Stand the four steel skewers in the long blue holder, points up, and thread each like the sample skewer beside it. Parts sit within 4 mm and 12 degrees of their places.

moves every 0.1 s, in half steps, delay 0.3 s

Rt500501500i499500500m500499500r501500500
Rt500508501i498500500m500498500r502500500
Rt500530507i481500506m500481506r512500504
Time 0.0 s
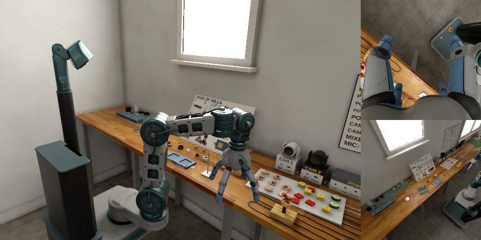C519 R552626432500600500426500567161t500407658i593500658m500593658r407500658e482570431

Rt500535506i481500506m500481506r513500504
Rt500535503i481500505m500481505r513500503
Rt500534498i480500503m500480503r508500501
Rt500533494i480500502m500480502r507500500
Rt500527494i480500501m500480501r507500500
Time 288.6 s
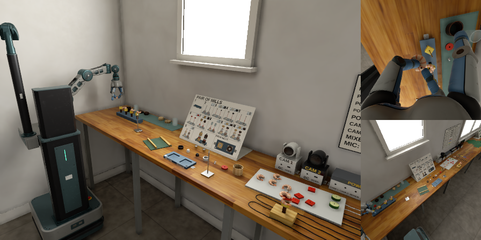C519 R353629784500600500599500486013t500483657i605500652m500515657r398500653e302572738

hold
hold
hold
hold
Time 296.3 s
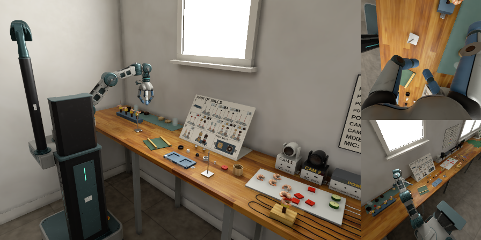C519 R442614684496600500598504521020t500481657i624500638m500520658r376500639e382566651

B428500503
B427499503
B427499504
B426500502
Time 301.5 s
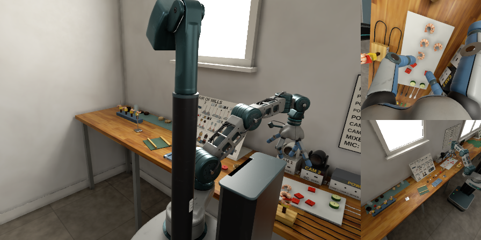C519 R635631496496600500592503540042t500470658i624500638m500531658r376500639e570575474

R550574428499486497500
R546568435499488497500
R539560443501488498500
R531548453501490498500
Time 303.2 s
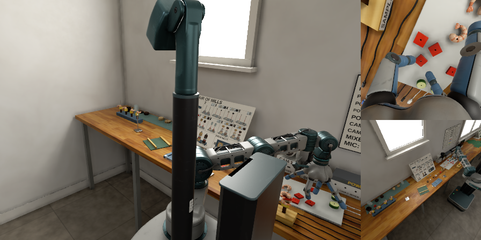C519 R654662469500600500582500557042t500470658i624500638m500531658r376500639e583607463

R503520499
R500508500
hold
hold
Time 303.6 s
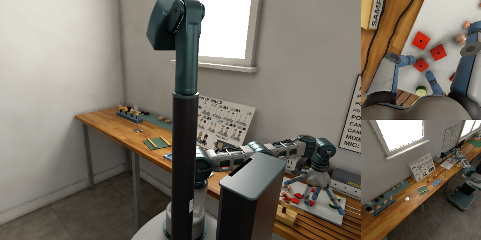C519 R654669469500600499582500558042t500470658i624500638m500531658r376500639e583612463

R500502500
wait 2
Rt500506500m500495500
hold
Rt500506500m500495500
Rt500501500
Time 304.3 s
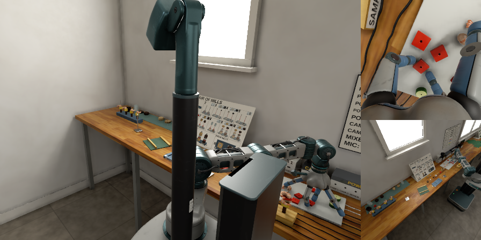C519 R654670469500600500582500558040t500471658i624500638m500530658r376500639e583612463

Rt500504498i498500502m500495498r501500501
Ri496500504m500495498r503500503
Ri495500505r504500504
Ri493500506r504500504
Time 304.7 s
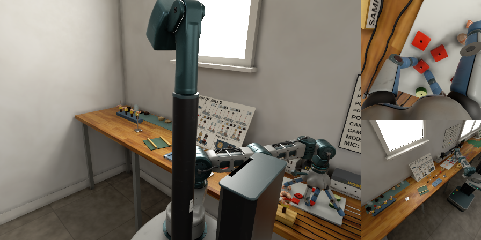C519 R654670469500600499582500558029t500477657i623500639m500525657r377500639e583612463

Rt500502500i496500503r504500503
hold
Ri498500502
R500498500i495500503r505500503
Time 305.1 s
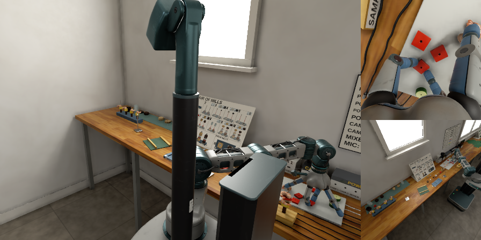C519 R654670469500600500582500558028t500477657i617500644m500524657r381500643e583613463

R499478502i496500503m500496499r506500504
R494456505
R481432519500502500500i498500501
R463422537500504500500
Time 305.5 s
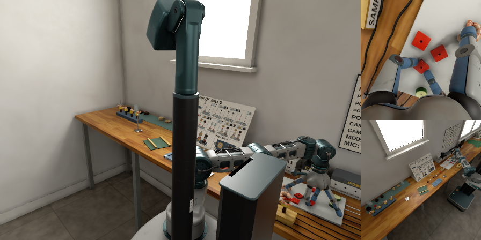C519 R654669469500600499582500558028t500477657i613500647m500524657r386500646e583611463

R447424555500506500500
R436434564500506500500
R433438567499508502500
R432438569499508502500
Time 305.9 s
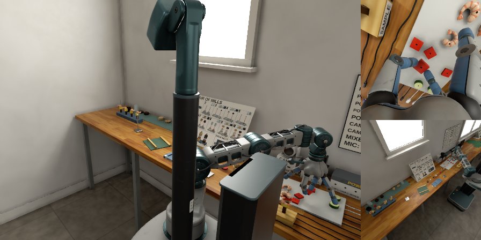C519 R646652478501600500584500555028t500477657i611500648m500524657r388500648e577597467

R434438569499506502500
R434438569500506500500
R432438569500508500500
R432438569499506502500
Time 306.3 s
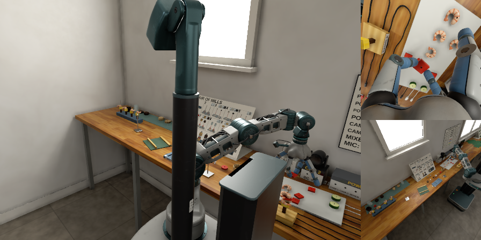C519 R632639492500600500586500551028t500477657i611500648m500524657r388500648e565584474

R435438568499506502500
R438440564499506502500
R441444561500506500500
R449450555502506501500
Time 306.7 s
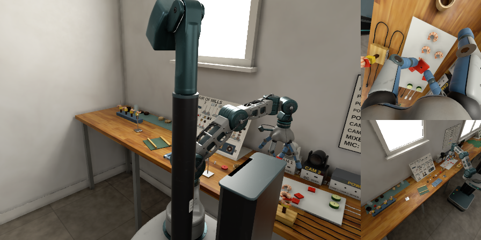C519 R620628505500600499588500547028t500477657i611500648m500524657r388500648e555571478

R461460544
R470468535501502503500e512472474
R480476523499502502500e521478467
R490482512e521486473
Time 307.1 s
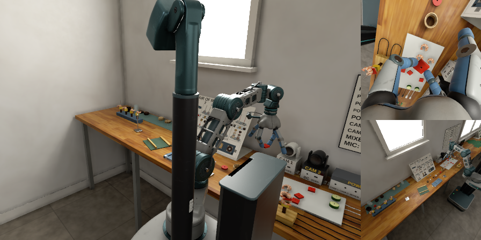C519 R609618516501600500590499543028t500477657i611500648m500524657r388500648e550561477

R495484509e514498490
Re507502498
hold
hold
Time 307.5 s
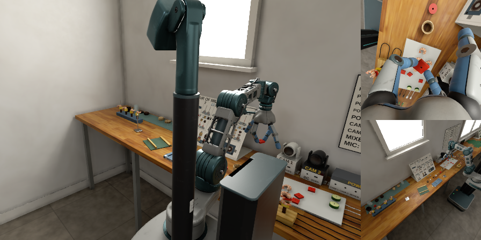C519 R605615519500600499591500542028t500477657i611500648m500524657r389500648e553557471

hold
hold
R500500500
B502500500
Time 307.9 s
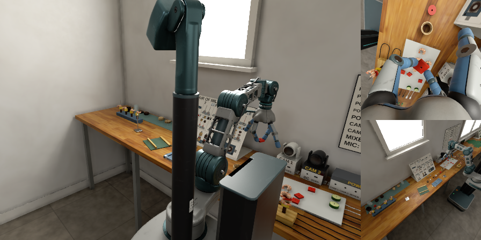C519 R605614520500600500591500542028t500477657i611500648m500524657r389500648e553557471

B505500500
B509500500
B514500500
B518500499
B522500499
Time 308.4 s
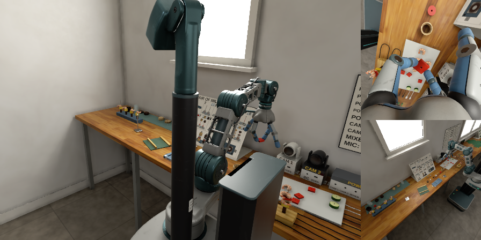C519 R604614521500600500591500542028t500477657i611500648m500524657r389500648e552558473

B526500499
B530500499
B534500498
B537500498
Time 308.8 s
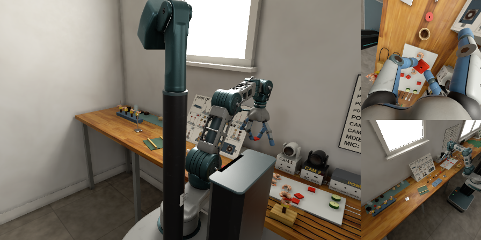C519 R597614527500600500591500542028t500477657i611500648m500524657r389500648e545558479

B541500498
B544500498
B548500498
B551500498
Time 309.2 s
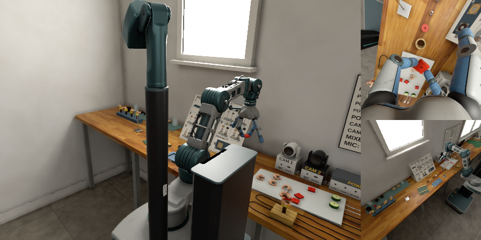C519 R587614536500600500591500542028t500477657i611500648m500524657r389500648e533558489

B554500498
B556500498
B559500498
Rt500503499 B562500498
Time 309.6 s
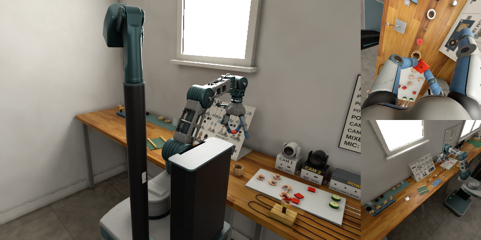C519 R572614549500600500591500541028t500477657i611500648m500524657r389500648e517558504

B564500498
B566500497
B568500497
B570500497
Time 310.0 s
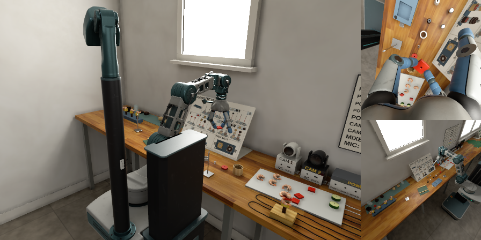C519 R553614567500600500591500541027t500478657i611500648m500524657r389500648e498558522

B571500497
B572500497
B574500497
B575500497
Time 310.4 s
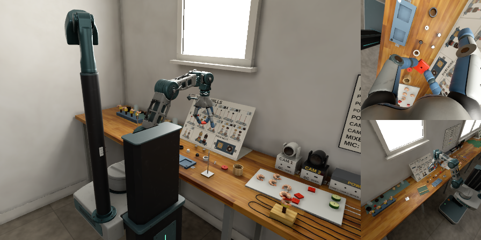C519 R529614589500600500592500540027t500478657i611500648m500524657r389500648e476558542

B575500497
B575499497
B576499497
B576500498
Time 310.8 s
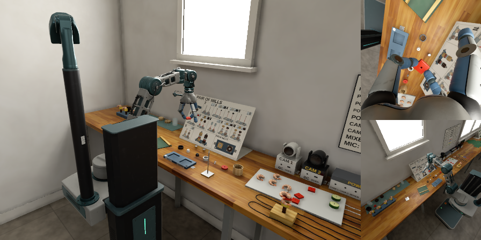C519 R506615610500600500592500539027t500478657i611500648m500524657r389500648e453558564

B576500500
B575500498
B574500497
B573500497
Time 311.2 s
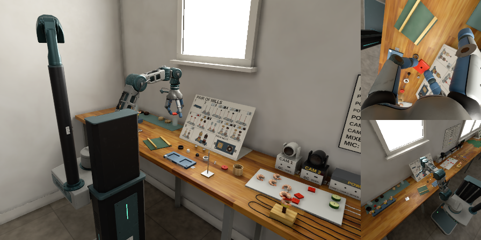C519 R486614630500600500592500539027t500478657i611500648m500524657r389500648e430558586

B573500497
B571499497
B569499497
B568500498
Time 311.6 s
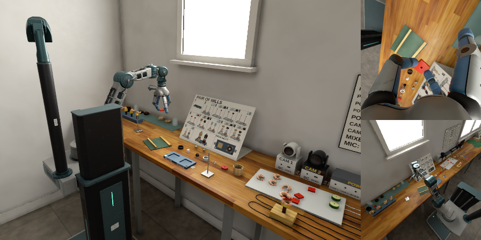C519 R464615651500600500593500538027t500478657i611500648m500524657r389500648e407557608

B566500500
B564500498
B561500498
B558500498
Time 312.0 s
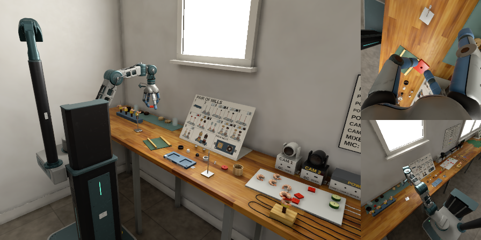C519 R443614672500600500593500537027t500478657i611500648m500524657r389500648e386558629

B556500498
B553500497
B550500498
B547500498
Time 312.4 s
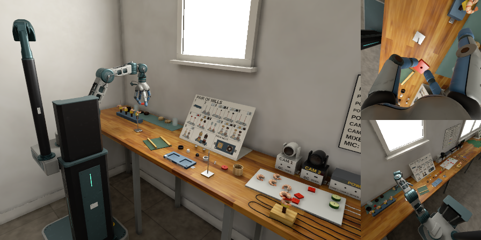C519 R423615692500600500593500537027t500478657i611500648m500524657r389500648e368557647

B544500498
B540500498
B536500499
B533500499
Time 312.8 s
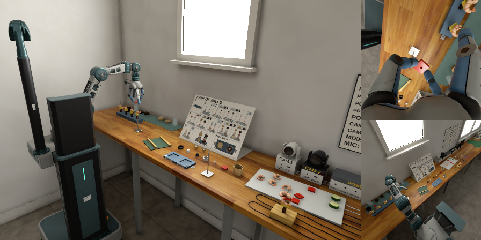C519 R411615704500600500593500536027t500478657i611500648m500524657r389500648e354557661

B529500499
B525500499
B521500499
B517500499
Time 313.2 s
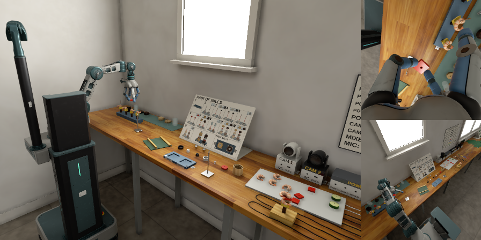C519 R399615716500600500593500536027t500478657i611500648m500524657r389500648e344557672

B513500500
B509500500
B505500500
hold
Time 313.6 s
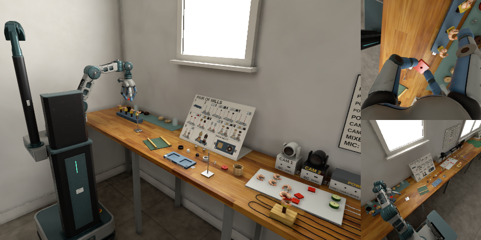C519 R394615721500600500594500535027t500478657i611500648m500524657r389500648e339557677

hold
hold
hold
R508514515500506500500e496516532
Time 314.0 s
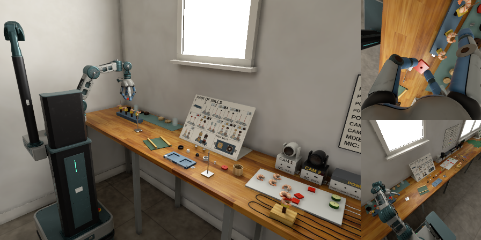C519 R393615722500600500594500535027t500478657i611500648m500524657r389500648e338557678

R517530533500512500500e499538556
R522548551500516500500e512550562
R526554552501520498500e526550552
R528548544501518498500e530544539
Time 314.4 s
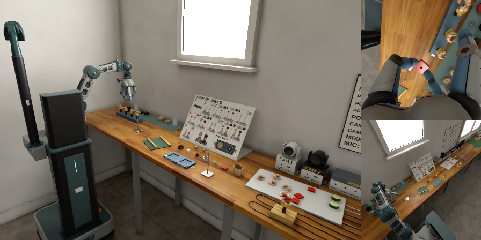C519 R395616724499600500595501533027t500478657i611500648m500524657r389500648e338561684

R522538538501514498500
R514524529501510498500
R509514519501508498500
hold
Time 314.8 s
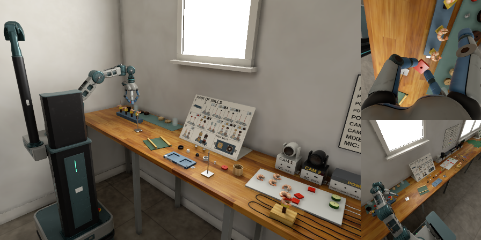C519 R400627735500600500598500520027t500478657i611500648m500524657r389500648e344570692

hold
R499498502
hold
hold
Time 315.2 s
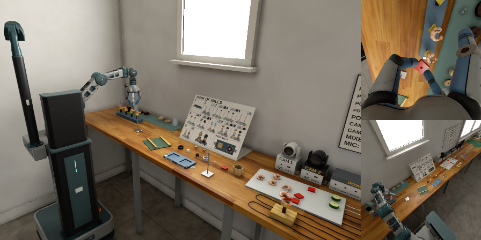C519 R401629737500600500599500516027t500478657i611500648m500524657r389500648e345572694

R513502512e530508493
R523506526e559520479
R530514524e562534482
R527512521e548552507
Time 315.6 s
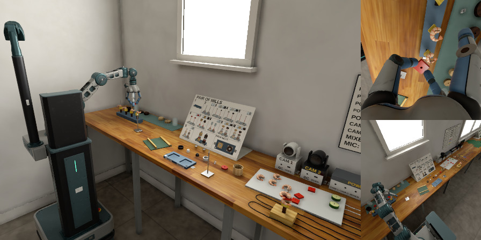C519 R402630739501600500599499517027t500478657i611500648m500524657r389500648e347573693

R517514520e526544519
R505522510e503512509
R500528500502500501500e494490498
R499538497e491484495
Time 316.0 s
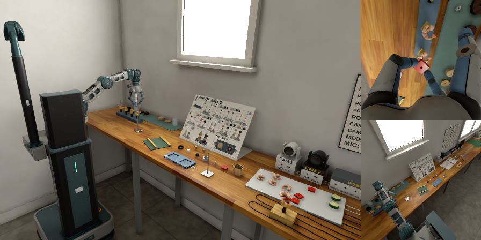C519 R407633743500600499599500516027t500478657i611500648m500524657r389500648e357581692

R497550501e493488496
R500550500e497494497
R501540498e498496499
R500528500e500498500
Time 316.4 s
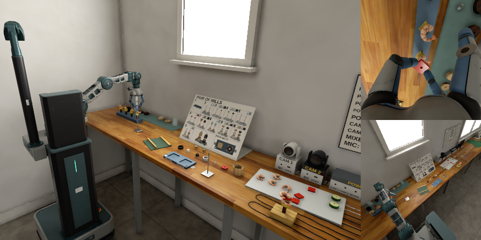C519 R407642743500600500599500516027t500478657i611500648m500524657r389500648e356579692

R499514502
R500506500
hold
hold
